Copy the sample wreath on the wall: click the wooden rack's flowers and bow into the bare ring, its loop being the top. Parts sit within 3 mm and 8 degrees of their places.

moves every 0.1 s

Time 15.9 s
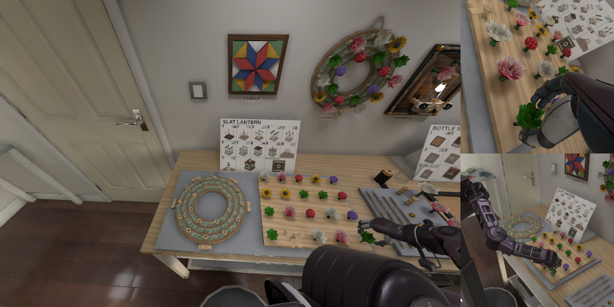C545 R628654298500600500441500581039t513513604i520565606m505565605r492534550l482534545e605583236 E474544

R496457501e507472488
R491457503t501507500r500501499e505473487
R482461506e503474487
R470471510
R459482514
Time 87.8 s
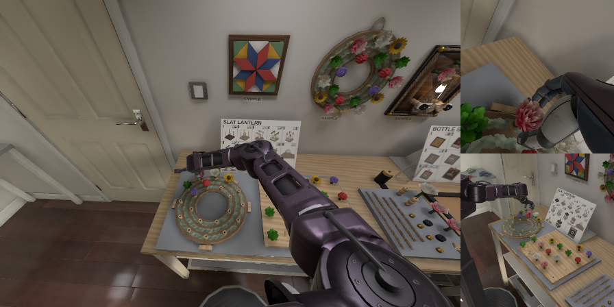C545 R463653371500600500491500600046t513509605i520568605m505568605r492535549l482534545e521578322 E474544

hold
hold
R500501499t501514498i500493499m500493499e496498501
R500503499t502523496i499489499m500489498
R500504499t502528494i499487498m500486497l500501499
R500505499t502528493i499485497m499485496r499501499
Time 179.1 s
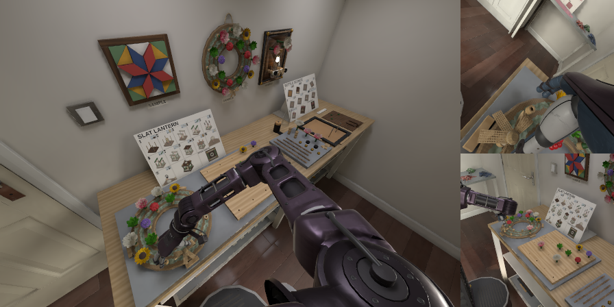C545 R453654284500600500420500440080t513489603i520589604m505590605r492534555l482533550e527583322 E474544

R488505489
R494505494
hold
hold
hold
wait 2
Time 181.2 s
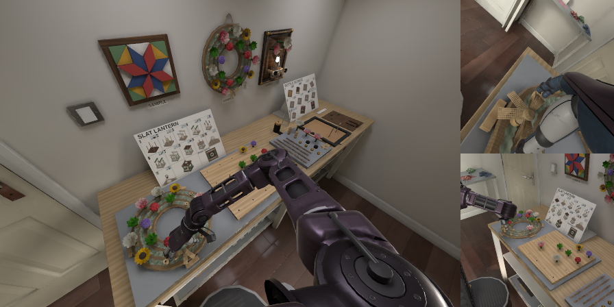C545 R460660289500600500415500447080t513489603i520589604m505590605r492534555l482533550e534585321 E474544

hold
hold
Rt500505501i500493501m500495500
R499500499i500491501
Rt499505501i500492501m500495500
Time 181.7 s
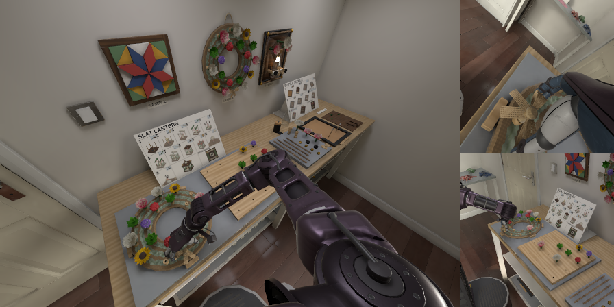C545 R460661290500600500415500447080t513492604i520583605m505585605r492534555l482533550e534586321 E474544

Rt500502501i500499501m500495500
Rm500495500
Rm500495500
Ri500499500m500495500
Rt500506501i500498500m500499500
Rt500510502i500496501m500498500r500500498l500500498
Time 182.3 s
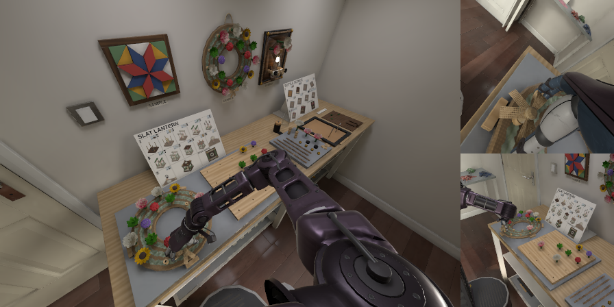C545 R460661290500600500415500447077t513492604i520584605m505581605r492534555l482533550e534586321 E474544

Rl501500498
Ri499495501m500496500r500500497l501500498
Rl501500498
Rr500500498l500500498
hold
Ri500495501r500500498l500500498
hold
R499500499500498500500t500520503i500490502m500491500r500501499l500501499
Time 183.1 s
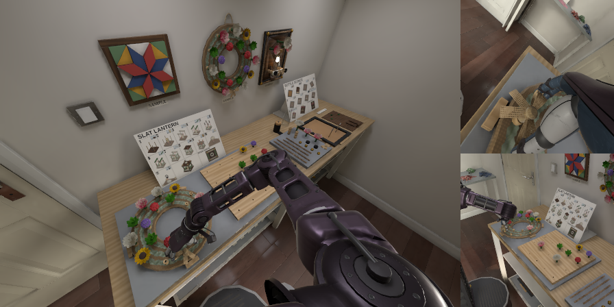C545 R460661289500600500415500447076t513493604i520583605m505580605r492534550l482533545e534586321 E474544

R499500499500494500500t501536501i499482502m500483499
R499500499500492500500t502550495i499474500m500477496r500501499l500501499
Rt502550495m500477496r500501498
Rt501525502i499488502m500489499r500500499
Rt500499500i500501500m499501500r500499501l500500501
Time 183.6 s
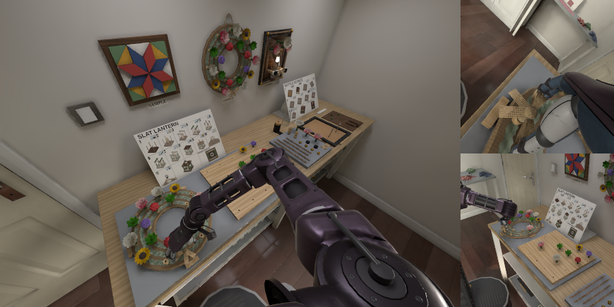C545 R460661290500600500420500440073t512494605i520583605m506578605r492535549l482534544e532584322 E474544

Rt500497499i500503500m499503500
Rt500497499i500504500m500505500r500500501
Rt500498499i500505499m500510500r500500501l500500501
Rr500500502l500500501
Rt501499500l500500501
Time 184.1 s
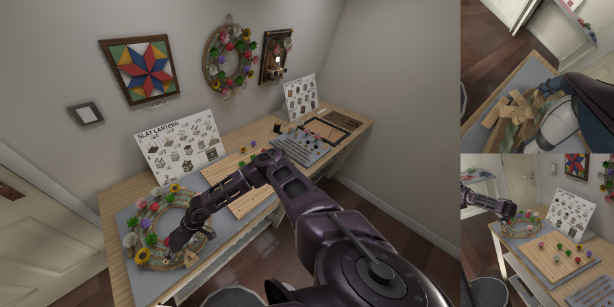C545 R460661290500600500420500441080t512490603i520589604m505589605r492534551l482534546e532585321 E474544

Rr500500502l500500501
Rl500500501
Rr500500503l501499503
hold
Rl500500501
R500498499r500500501l500500501
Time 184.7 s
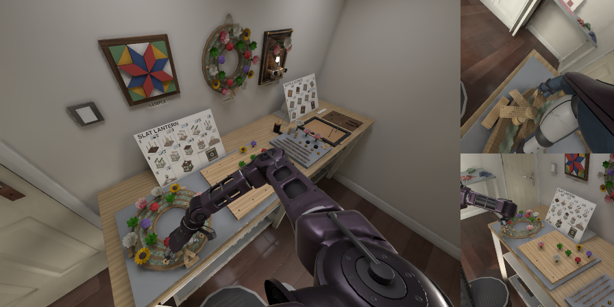C545 R460661289500600500420500441080t513490603i520589604m505590605r492534555l482533549e532585321 E474544

R500494499
R499489499
R499485499
R496485495
R490487490
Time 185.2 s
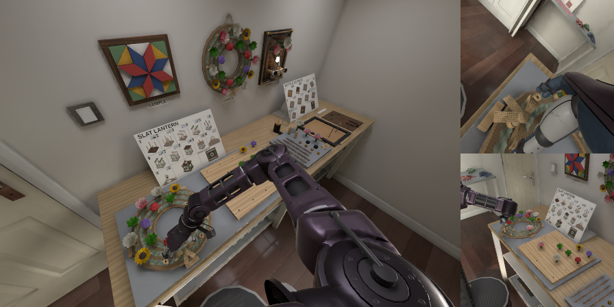C545 R459655289500600500420500441080t513490603i520589604m505590605r492534555l482533550e533582322 E474544

R483491484
R479496480
R480501481
R485504486
R491505492
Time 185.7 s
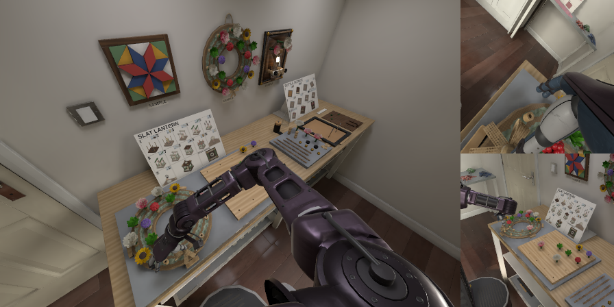C545 R451655282500600500420500441080t513490603i520589604m505590605r492534555l482533550e525584321 E474544

hold
hold
hold
R500504499
R500507499
R499509499e497502499
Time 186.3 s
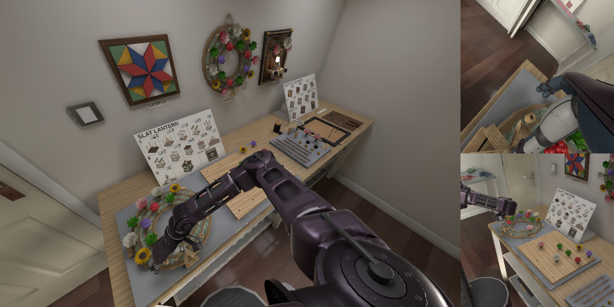C545 R451657281500600500420500441080t513490603i520589604m505590605r492534555l482533550e524586320 E474544

R499507499
R500509499
R501511500
R501513500t500504501
R501514501t500506502
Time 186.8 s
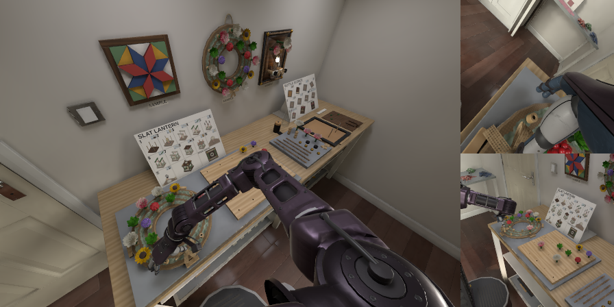C544 R450658281501600501419501441080t512484601i520589604m505590605r492534555l482533550e522586321 E474544

R502513501t500508503
Rt500510504
Rt500512504
Rt501513505
Rt501515505
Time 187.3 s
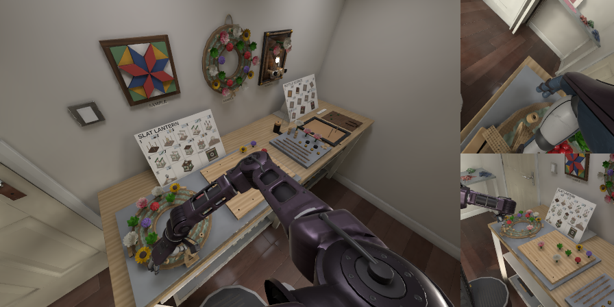C544 R450659282502600503419504441080t512483601i520589604m505590605r492534555l482533550e521586321 E474544

R503506501t501516505
R503497501t501516505
R505491503t501516505
R508490506t500514504
R514492511t500509502
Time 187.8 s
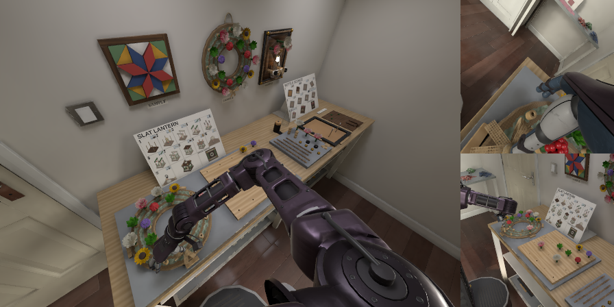C545 R451656282501600501420502441080t513496605i520589604m505590605r492534555l482533550e524584321 E474544

R520496516t499496499
R520503517t500490498
R515511513t500490497
R508515508t500494498
R503515503
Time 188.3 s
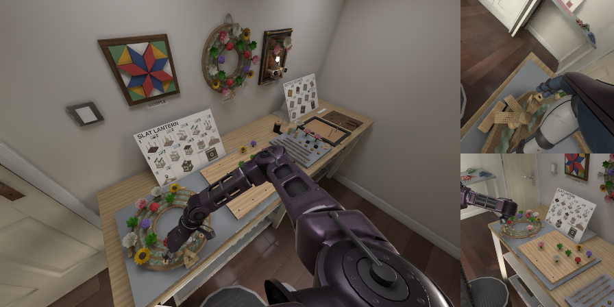C545 R459657289500600500420500441080t513492604i520589604m505590605r492534555l482533550e532583322 E474544

R500511500
hold
hold
R500500499
Rt500510501i500492501m500495500
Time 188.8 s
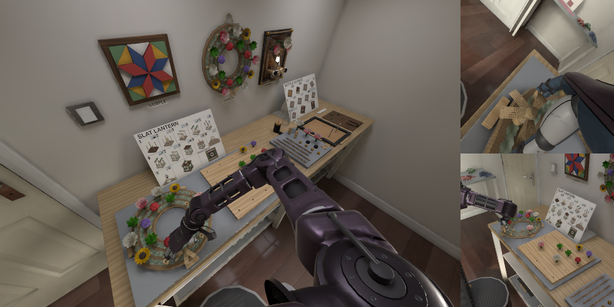C545 R460661289500600500420500441080t513490603i520589604m505590605r492534555l482533550e532585321 E474544

hold
Rt500504501i500493500m500495500
Ri500499501m500495500
Rm500495500
Rm500495500
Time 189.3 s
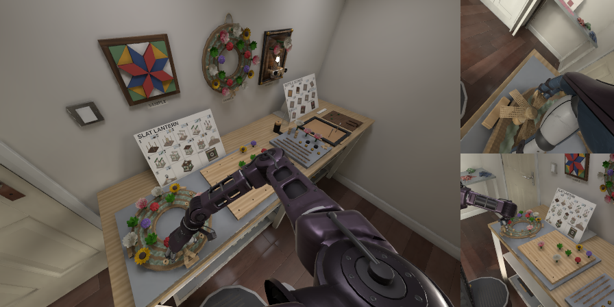C545 R460661289500600500420500441078t513493604i520585605m505582605r492534555l482533550e532585321 E474544

Ri499499500m500495500
Rt500507501i499498500m500498500
Rt500514502i499495501m500496500r500500498l500500499
Rt500521502i500491502m500493500l500500498
Rt500521502m500491500r500500497
Ri500490502l501500498
Rt501520502m500491500r500500498l501501498
Rr500500498
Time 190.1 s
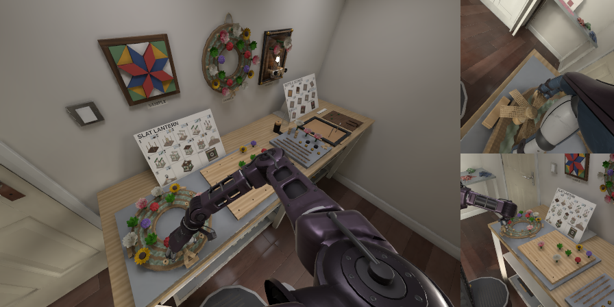C545 R460661289500600500420500441074t512495604i520584606m505580605r492534551l483534546e532585321 E474544

Rr500500498l500500498
hold
R499498499r500500498l500500498
R499496499
hold
Rr499501499l500501499
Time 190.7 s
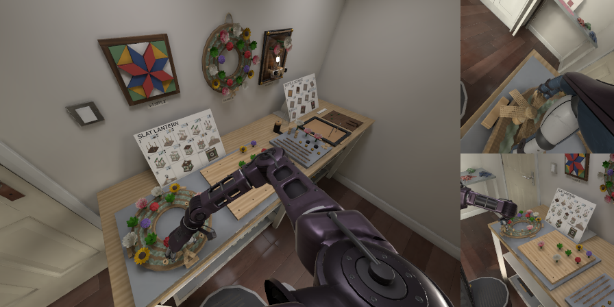C545 R460660289500600500420500441074t513495604i520584606m505580606r492534548l482535544e532584321 E474544

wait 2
R500500499t501510502i500495501m500495500
Rt499500500i500499500m500499500r501499500l500499500
Rt500498500i500502500m500502500
Rt500497499i500504499m500504500
R499495499t500496499i500504499m500509500r500500502l500500501
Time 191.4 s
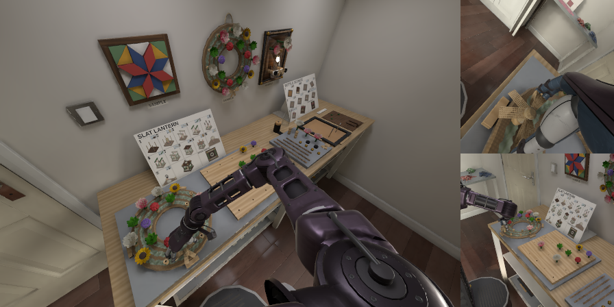C545 R460660290500600500420500441080t512492604i520587605m505583606r492534548l482534544e532584322 E474544

R499490499t500507501i500495501m500497500r499500507l501499506
R499481499t500509501i500489500m500492499e501486505
R501474499m500490499
R504468504500502500500t500505500l500500502
R508467510500505500500t500504500
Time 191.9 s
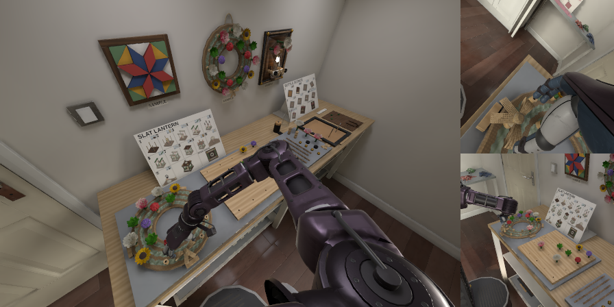C545 R460651290500600500419500441063t512500605i520575605m505577605r491534555l482533550e534578324 E474544

R515473520500509500500t501517500i499495500m500491499r500500499l500500499
R522484529500513499500t500501500i500499500m500499500r500500501l500499500
R527494537500517499500t500498500i500501500l500500501
R530498541500519500500i500503500r500500501l500500501
R532500543500520500500e541491493
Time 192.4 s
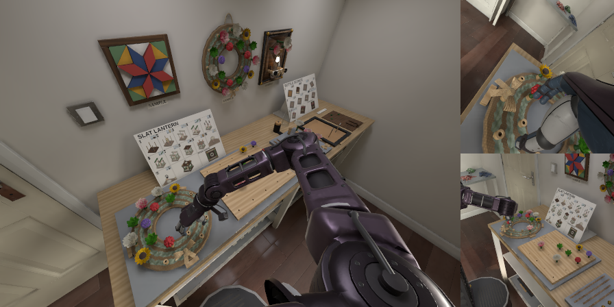C545 R471644304500600500408500461058t513504605i520575605m505575605r491534556l482533551e551572324 E474544

R533500543500520500500
R532500543500520500500
R532500543500520500500
R532500543500520500500
R533500543501520499500
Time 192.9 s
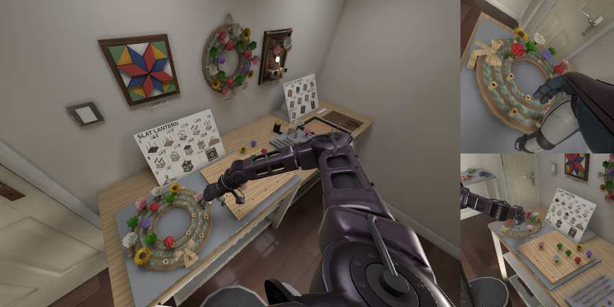C545 R486644325500600499400500493059t513504605i520575605m505575605r491534556l482533551e567569319 E474544

R532499543501520499500
R532499543501519500500e518495491
R532499544500520500500e514494493
R532500543500520500500
R531500543500520500500
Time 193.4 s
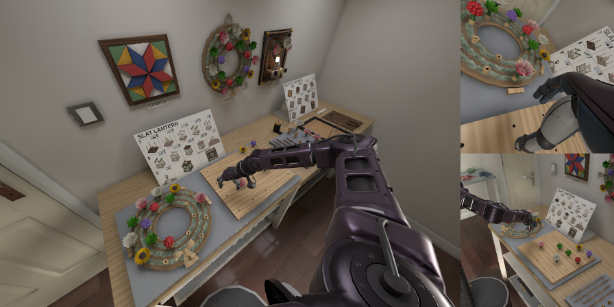C545 R502644346500600500403500525059t513503605i520575605m505575605r491534556l482533551e575567315 E474544

R530500540501518500500
R526503534501515499500
R521507527501512499500
R513511517500508500500
R506512509500505500500
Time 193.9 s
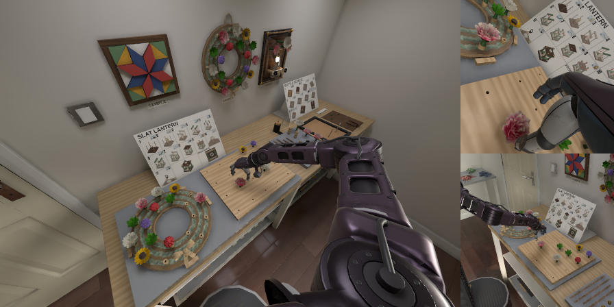C545 R513646361500600500411500546059t513503605i520575605m505575605r491534556l482533551e576568314 E474544

R501508503
R500503500
hold
hold
hold
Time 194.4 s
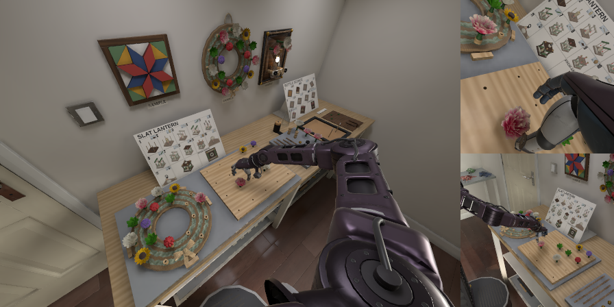C545 R514648363500600500413500548059t513503605i520575605m505575605r491534556l482533551e576570314 E474544

hold
hold
R498499498
hold
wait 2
R500512499
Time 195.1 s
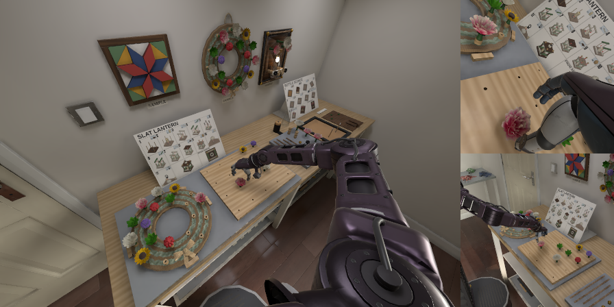C545 R514649362500600500413500548059t513503605i520575605m505575605r491534556l482533551e576570314 E474544

R500525499t500504500i500496500m500495501
R499528499
R499521499i500496500m500496500
R499510499501500500500i500499500r500500499l500500499
Rt500506500i500497500m500497499r500500498l500500498
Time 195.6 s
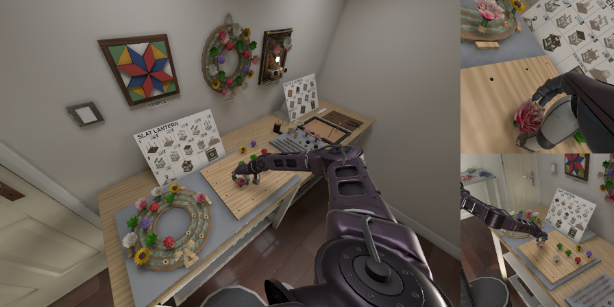C545 R514658362500600500413500548050t513507605i520571605m505570605r491534555l482533550e572576314 E474544

Rt500501500i500499500m500499500r500500499l501500500
Rt500505500i500497500m500497500r500500499l501500499
Rm500496500r500500498l501500498
Rt500506500i500496500
Rt500506499m500496499r500500498l500500498
Rr500500498l500500498
